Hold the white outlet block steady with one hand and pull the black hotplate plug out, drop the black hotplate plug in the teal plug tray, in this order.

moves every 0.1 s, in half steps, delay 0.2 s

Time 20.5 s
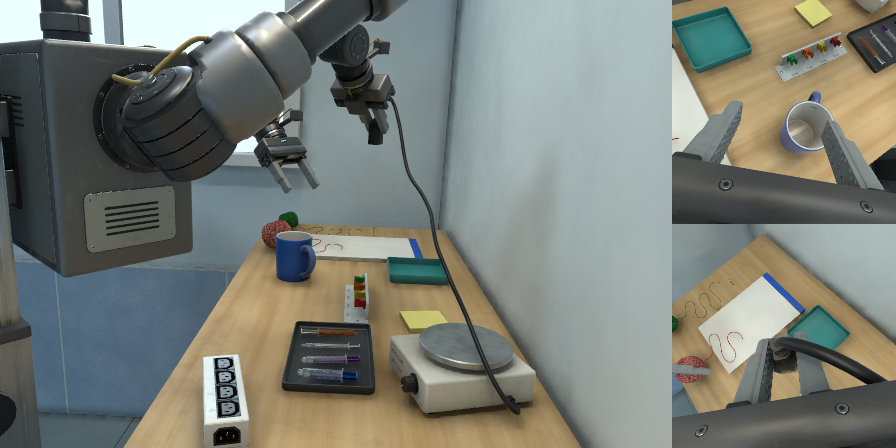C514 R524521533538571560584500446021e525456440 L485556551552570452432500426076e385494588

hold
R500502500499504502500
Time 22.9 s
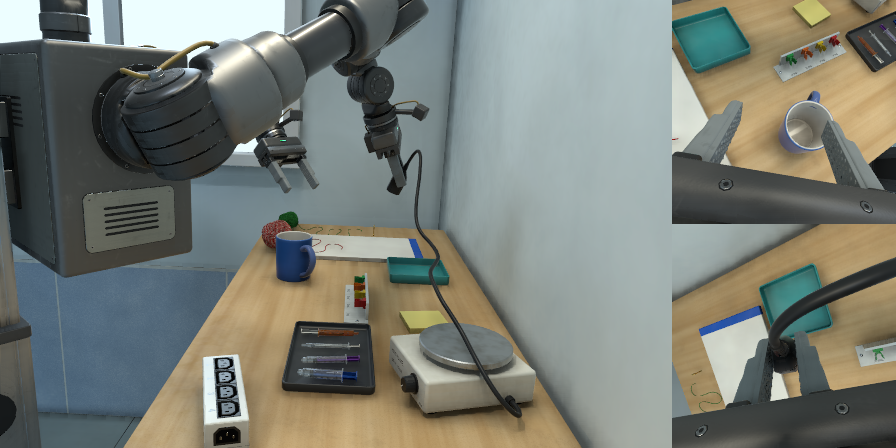C514 R538549539537591519483527405021e518472466 L484556551552570452432500427076e385494588

R509528505502536518500
R505528504502538518500
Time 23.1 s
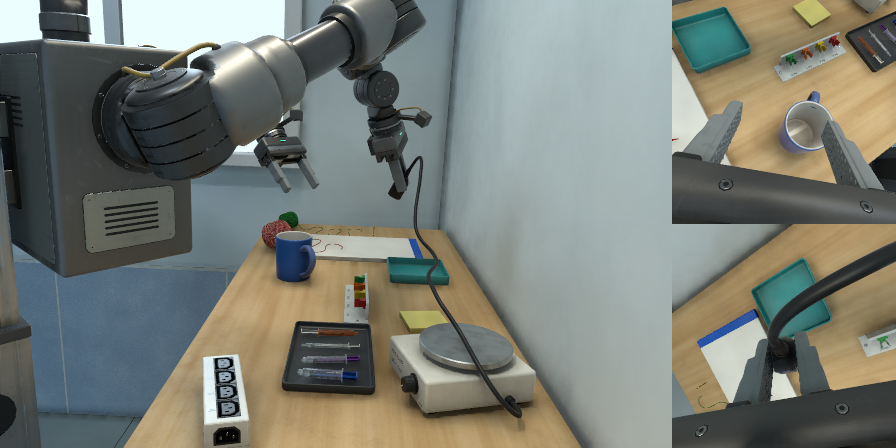C514 R539552539532593515470526408021e518475469 L484556551552570452432500427076e385494588

R506526502501538520500e485520524
R505526504502538518500
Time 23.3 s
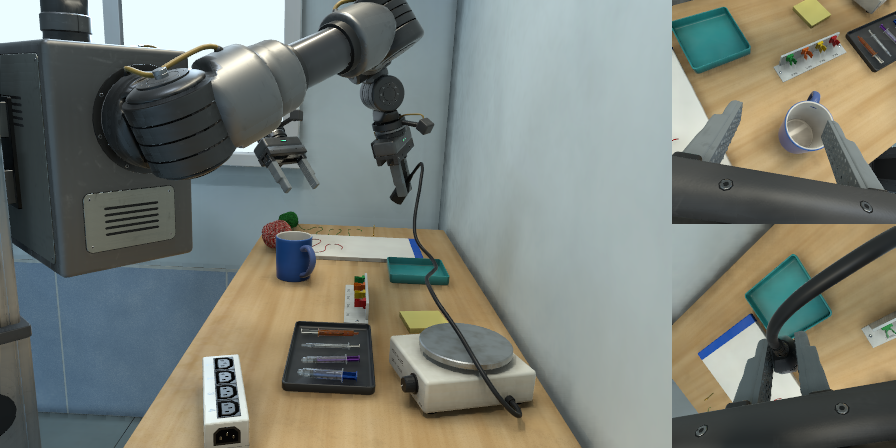C514 R540555540529595513458524413021e517478471 L485556551552570452432500427076e385494588

R507526505502538518500
R507534505501538520500
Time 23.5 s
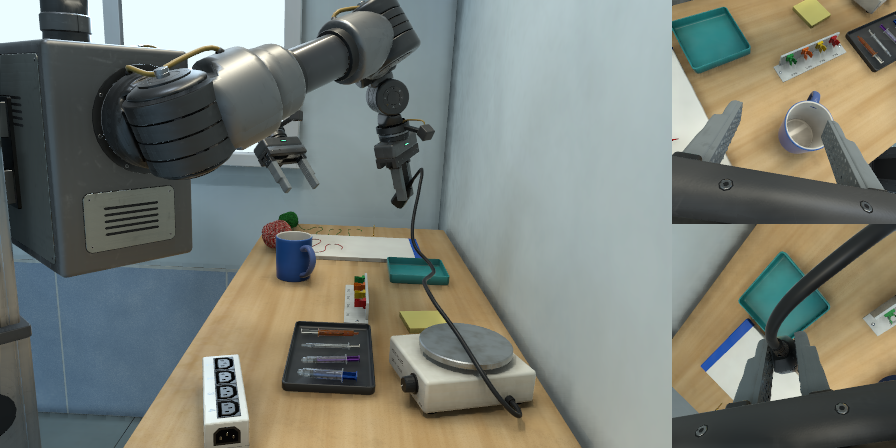C514 R541558540524597510445522419021e516481473 L485556551552570452432500427076e385494588

R509542505501538520500
R511556506501538520500
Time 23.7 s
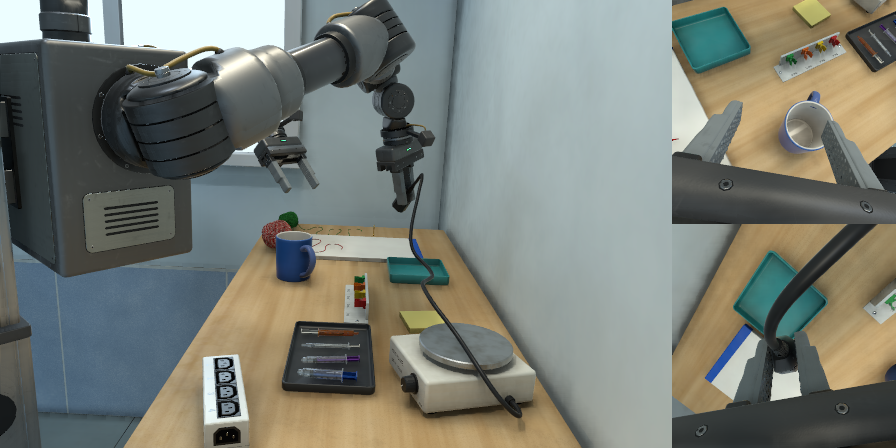C514 R541560540519598508434519427021e515483475 L484556551552570452432500427076e385494588

R510562508502538518500
R510564508504538518500e482562525
